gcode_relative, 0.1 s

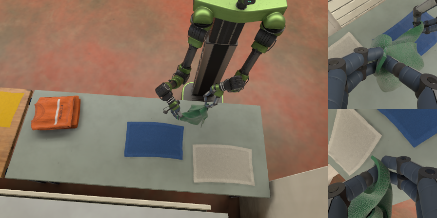R 587 -310 1137, 29 34 -89, -63 -64 -45, 0, tips 0 -5 141, 12 7 144, -12 8 144. L 538 -138 1260, 59 -42 -69, -66 -74 -11, 0, tips 0 7 142, 12 -7 143, -12 -9 145. Base. Camera 1185 -385 2599, -40 -2 -91, -8 100 2

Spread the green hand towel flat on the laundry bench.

T1 G91 G1 X1.1 Y-1.3 Z12.9 A-2.4 B-2.2 C1.3 S0.0
T2 G91 G1 X0.6 Y1.8 Z4.3 A0.2 B-0.5 C0.6 S0.0
